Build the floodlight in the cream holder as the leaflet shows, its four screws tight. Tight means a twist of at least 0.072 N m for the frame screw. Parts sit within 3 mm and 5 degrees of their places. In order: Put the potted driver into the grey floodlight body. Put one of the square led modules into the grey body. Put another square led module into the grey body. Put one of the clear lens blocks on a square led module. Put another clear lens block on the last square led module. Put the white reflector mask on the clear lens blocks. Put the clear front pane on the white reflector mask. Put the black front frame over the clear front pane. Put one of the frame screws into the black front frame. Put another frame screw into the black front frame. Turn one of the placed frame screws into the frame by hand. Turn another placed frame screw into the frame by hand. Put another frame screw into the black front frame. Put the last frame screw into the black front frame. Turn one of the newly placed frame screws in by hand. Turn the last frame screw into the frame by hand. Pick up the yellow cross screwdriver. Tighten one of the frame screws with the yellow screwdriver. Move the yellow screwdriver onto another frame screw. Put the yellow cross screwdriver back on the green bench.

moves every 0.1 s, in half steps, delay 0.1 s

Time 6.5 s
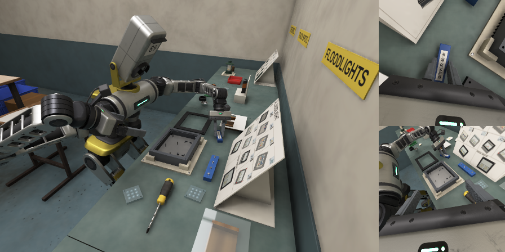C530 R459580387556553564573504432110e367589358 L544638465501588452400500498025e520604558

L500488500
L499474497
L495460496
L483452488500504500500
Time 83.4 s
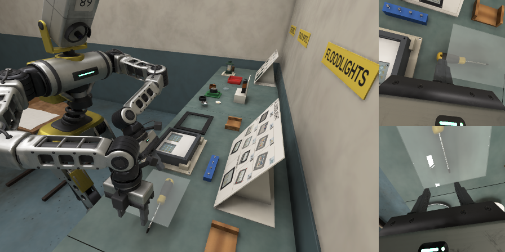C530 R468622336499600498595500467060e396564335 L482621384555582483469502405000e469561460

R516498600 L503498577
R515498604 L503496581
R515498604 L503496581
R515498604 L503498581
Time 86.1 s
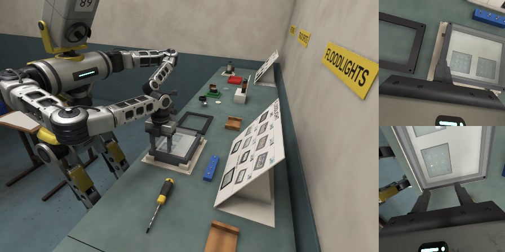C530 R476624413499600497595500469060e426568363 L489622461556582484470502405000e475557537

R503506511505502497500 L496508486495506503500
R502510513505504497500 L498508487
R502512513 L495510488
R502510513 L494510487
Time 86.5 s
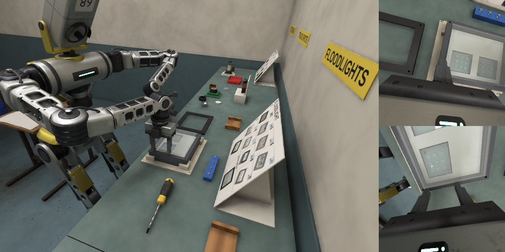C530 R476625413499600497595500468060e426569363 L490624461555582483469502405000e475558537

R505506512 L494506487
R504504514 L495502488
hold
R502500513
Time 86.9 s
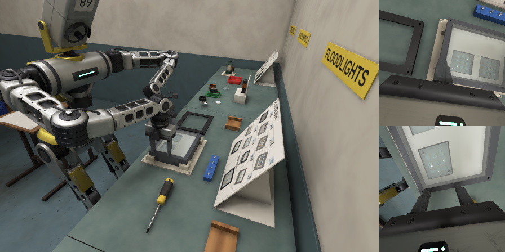C530 R476627413500600497595500468060e425570363 L490626461555582483469502405000e475559537

R503500511 L496500492
R501500509 L497500495
R500500506 L497500497
R501500504 L498500499
R499500502 Le499492502
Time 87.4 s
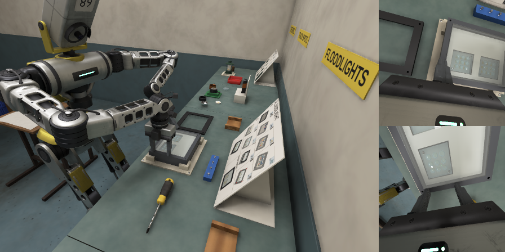C530 R476627413500600498595499468060e425570363 L490626461555582482468501405000e474559538

L500500500
R500500500 L499500502
R501500498 L501500504
R499500496 L503500505
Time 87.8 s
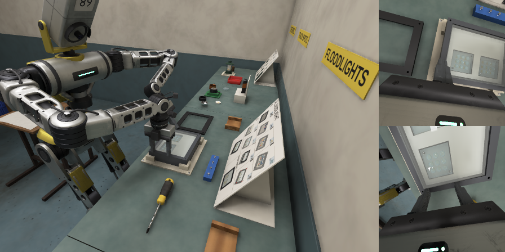C530 R476627413500600499595499467060e425570362 L490626461554582481468500405000e474558538

R498500493 L503500505
hold
hold
hold
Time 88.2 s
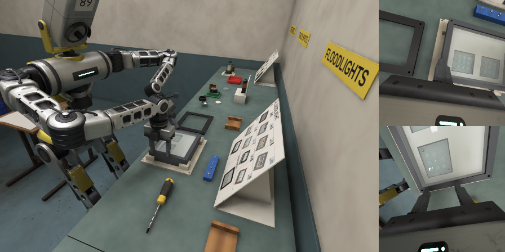C530 R476627412500600499594499467060e424570361 L490626462554582481467500405000e473558540

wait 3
R500496500
R500490500
R501490503
R506494506
R515496518
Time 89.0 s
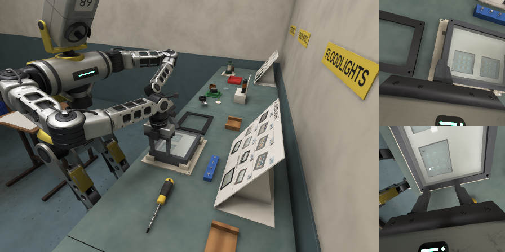C530 R476626412500600500594499467060e424569362 L490626462554582481467500405000e473558540

R521498526
R523500526
R522502524
R514504515
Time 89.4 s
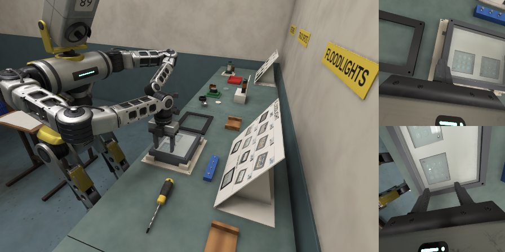C530 R480625417500600499594500467060e428569367 L490626462554582481468500405000e473558540

R504506506
R500510500
R500512500
R500510500
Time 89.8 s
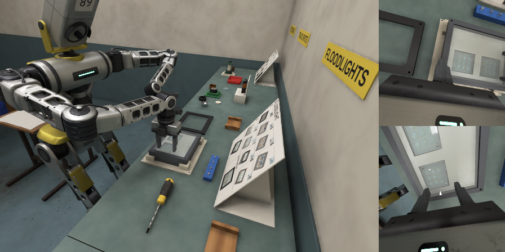C530 R481626419500600500594499467060e429569370 L490626462554582481467500405000e473558540

R500512500
R500512500500500500500
hold
R503512499
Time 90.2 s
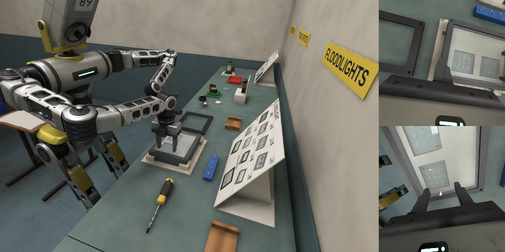C530 R481627419500600500594500467060e429569370 L490626462554582481467500405000e473558540

R504512499
R505512497
R507512498 L502502501
hold
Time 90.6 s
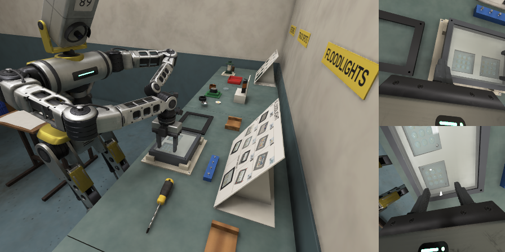C530 R482627419499600500594501467061e429569370 L490626462554582481467500405000e473558540

hold
R502500501
R500494500
R500488500
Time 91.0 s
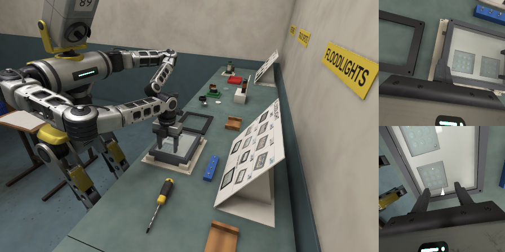C530 R482627419500600500594500467060e429570370 L490626462554582481467500405000e473558540

R501486498
hold
hold
hold
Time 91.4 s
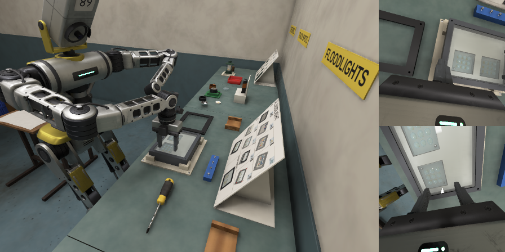C530 R482625419500600500594500467060e429569370 L490626462554582481467500405000e473558540

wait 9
R502500501
hold
hold
hold
R500492500 L500494500
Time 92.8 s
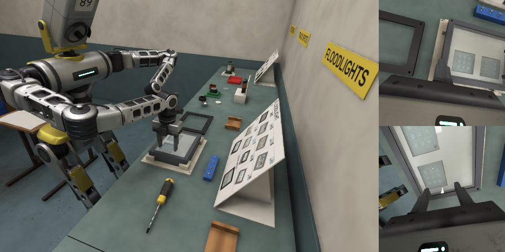C530 R483625419500600500594500467060e429569370 L490626462554582481467500405000e473558540

R499484497500502500500 L501484503
R495478490499508497500 L505474510
R490476480500514494500 L512472523500500500540
R484480465499522491500 L522478543501500503500
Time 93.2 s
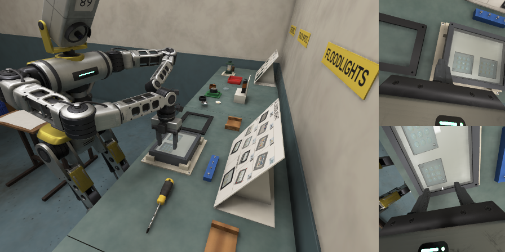C530 R482621417502600499593498463060e429567369 L491622464554582481467500405000e472556542

R476484457499528489500 L530488562
R475488452499532489500 L539498580501500503500
R474490450497534489500 L545506590503500505500
R474492450497534489500 L546508592
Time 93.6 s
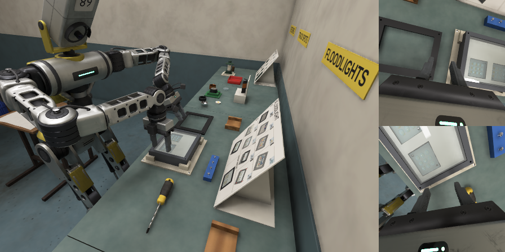C530 R477618407510599497582490444060e423566358 L498620479552583482468500405040e461556556

R474492450498534487500 L546506592501500504500
R474492450500534487500 L546508592
R472492449500534487500 L546508592503498503500
R472492449502534488500 L546508592503498505500
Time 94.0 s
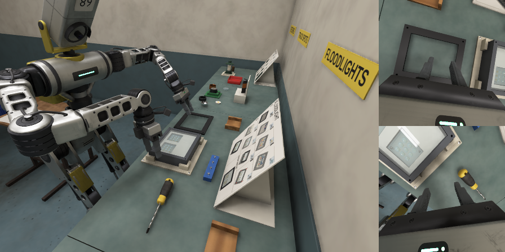C530 R471616396519598493563482424060e414565348 L508622500550585483468499405040e445558568

R474492452502534486500 L547508591501500504500
R475490452503532484500 L540508584501500503500
R475490452504530487500 L534506572503500503500
R474492450504532487500 L526504550
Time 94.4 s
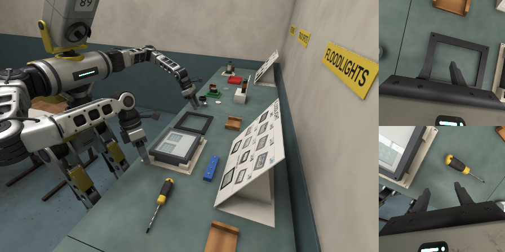C530 R465614385528595489539478411060e402565339 L517623519547587484468499405040e437559572

R474492450505532485500 L517502531e496506499
R474490450505532485500 L508502515e498506499
R474490450505532485500 L501500504e496502499
R474490450507532483500 Le500500500
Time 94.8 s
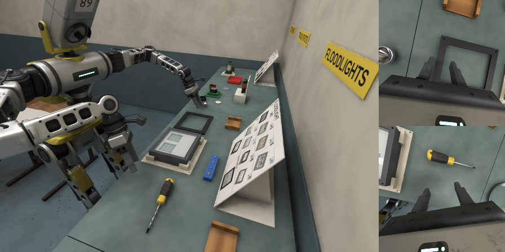C530 R460612374535592485514479403060e390566333 L521624525546587484468500405040e436560572

R475492454507528483500
R484494472505516491500
hold
R500502500500500500500
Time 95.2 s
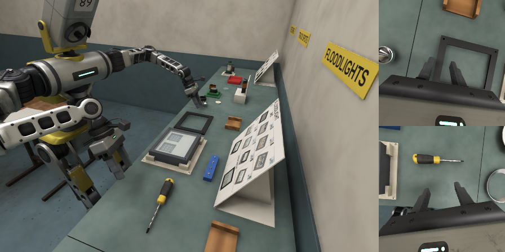C530 R455610366541590483496483402060e378565329 L520624525546587484468500405040e436560572

hold
R500500500
R499498497501502498500 L500502500
R490496480504514493500 L504510499
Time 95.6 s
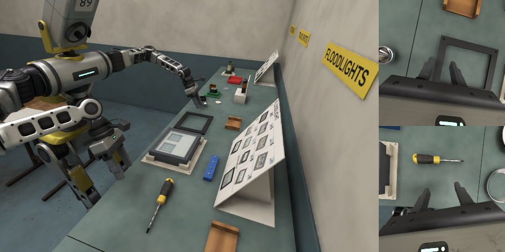C530 R455610366542589483495483402060e377566329 L520624525546587484468500405040e436559572

R477492459509524486500 L506520500
R474490450510530482500 L507536498
R474490450510530482500 L509548499
R477490455509526484500 L506550500
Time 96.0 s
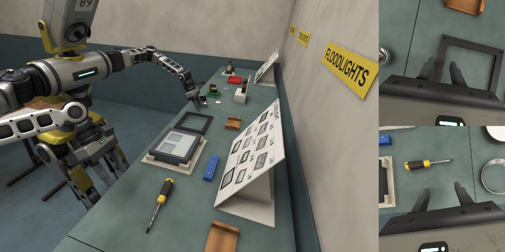C530 R451609357547586480476491403060e367565328 L522630525546587484468500405040e439559571

R477490459507524485500 L503542499500500500500
R484494470506518489500 L500528500
R491496482504510493500 L500514500
L500506500
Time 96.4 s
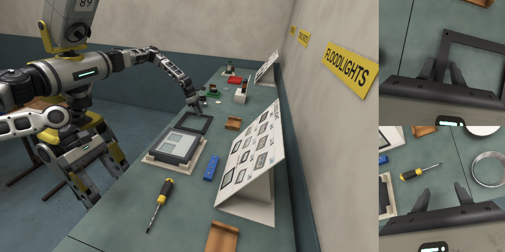C530 R447607349552582477460500408060e354563328 L522638525546587484468500405040e443559569

R499500497500502500500 L500502500
hold
hold
hold
L500500500500500500460
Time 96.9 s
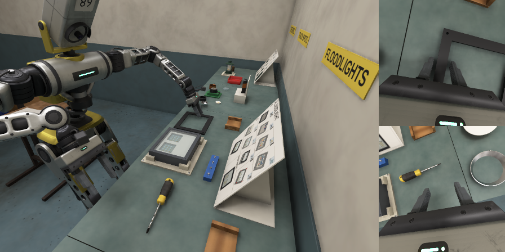C530 R446607349552582476459500409060e354563328 L522638525546587484468500405040e443559569

hold
hold
hold
L500496500
L500488500
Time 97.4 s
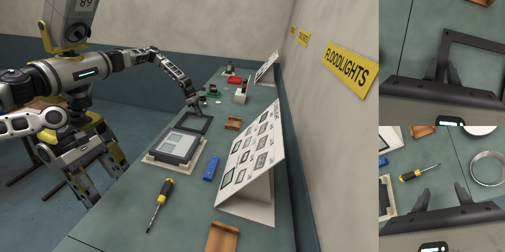C530 R446607349552582476459500409060e354563328 L522638525546587484468500405024e443559569

L501474498
L500458494
L494450486
L486450470
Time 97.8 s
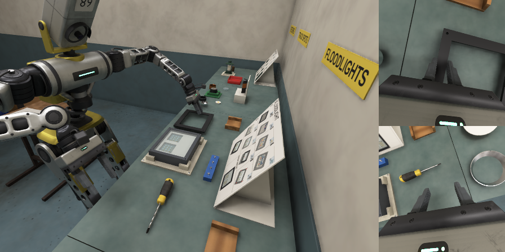C530 R446607349552582476459500409060e354563328 L522632524546587485468501405024e440559571

L480456450
L473462428
L467468414
L464472409
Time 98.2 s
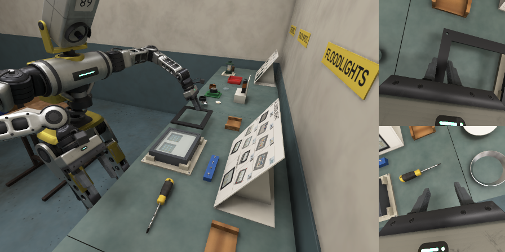C530 R446607349552582476459500409060e354563328 L518624514546587485469501405024e442558570

L463478406e547488471
Re501496498 L466482403e557480461
L469488402497502501500
L470492402
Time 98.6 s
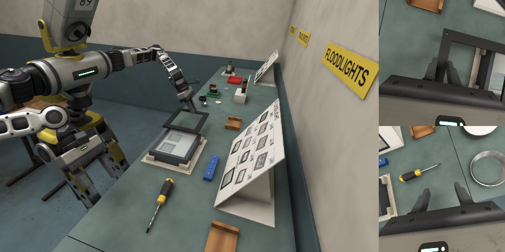C530 R446607349552582476459500409060e354562328 L511619493546587485469501405024e452556564

L470498402
L471498400
L473500407
L477502421e545490424
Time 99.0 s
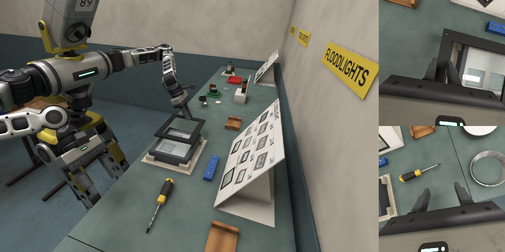C530 R446607349552582476459500409060e354562328 L504618471546587485468501405024e468553548

L484506440
L489510461
L494512479
L498510493
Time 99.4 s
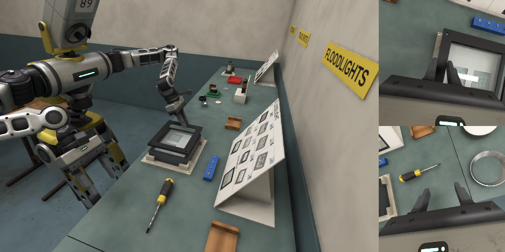C530 R446607349552582476459500409060e354563328 L501620457546587485468501405024e476552535

hold
L500500500497500501500
hold
hold
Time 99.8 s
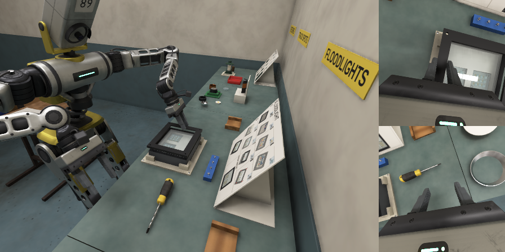C530 R446607349552582476459500409060e354563328 L501621456546588484468500405024e476552534

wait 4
L498504499
L498508499498500499500
L498514499499500497500
L498516499
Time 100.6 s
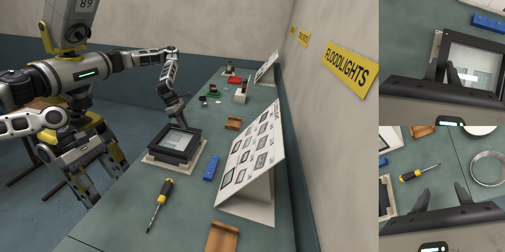C530 R446607349552582476459500409060e354563328 L500622456546587484468500405024e476553534

L500516500
L499514502
L499510502
L500504500
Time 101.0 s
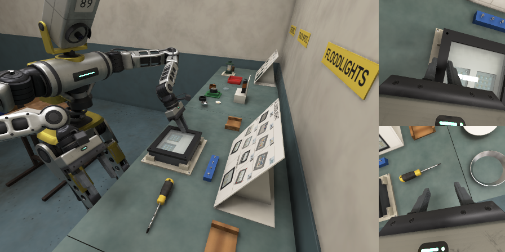C530 R446607349552582476459500409060e354563328 L500626456547587484468500405024e477555533

L498504499
L500504500500500500510
hold
hold
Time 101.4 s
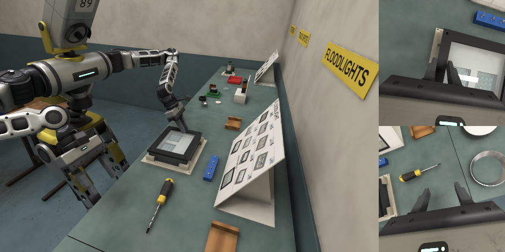C530 R446607349552582476459500409060e354563328 L500626457547587485468500405034e477555533

hold
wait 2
L498496499
L498486499
L500472500
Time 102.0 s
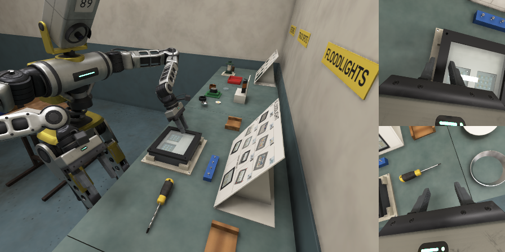C530 R446607349552582476459500409060e354563328 L500625456547587484468500405034e476555534

L500464500
L500468500e497480501
L500480500
L500490500
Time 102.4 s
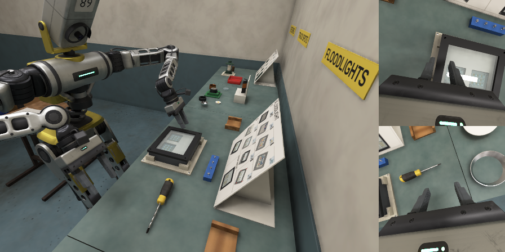C530 R446606349552582476459500409060e354562328 L500619456547587484468500405034e476552535

hold
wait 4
L501502498
hold
hold
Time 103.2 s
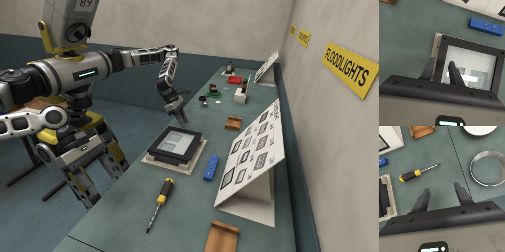C530 R446607349552582476459500409060e354562328 L500618456547587484468500405034e476551535

hold
B505500503
B517500512
B532501524
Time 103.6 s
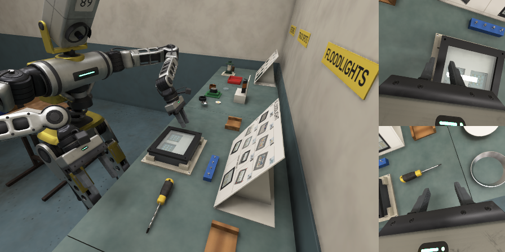C530 R448606349553582477460500409060e355562328 L501618457547587485469500405034e476551534

R506504500500500500500 L506504502 B544501533
B548501537
B544501534
B532501525
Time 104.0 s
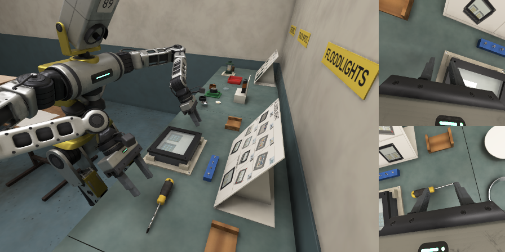C530 R477607350555582482469500405060e383562320 L519618463548587489478500402034e485551537

B516501512
R494496500 L496496499
hold
hold
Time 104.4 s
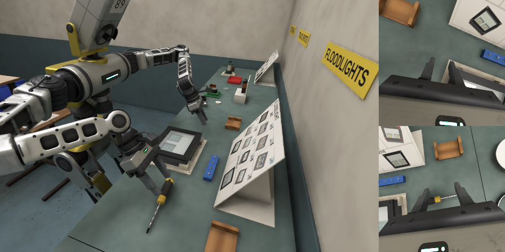C530 R486607351555582484472500404060e398562317 L525618465549587491482500402034e489551539

hold
hold
hold
L501502492501502503500
L504502482503506505486
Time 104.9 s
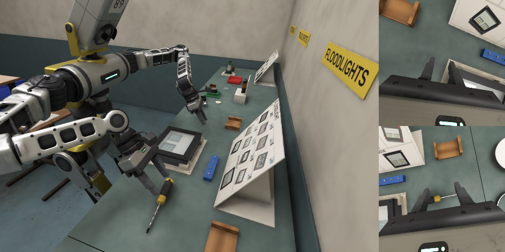C530 R486607351555582484472500404060e397562317 L524618465549587491481500402034e489551538

L507504466508512509500
L510508451510518514500
L511510439512522516500
L513510433513524519500
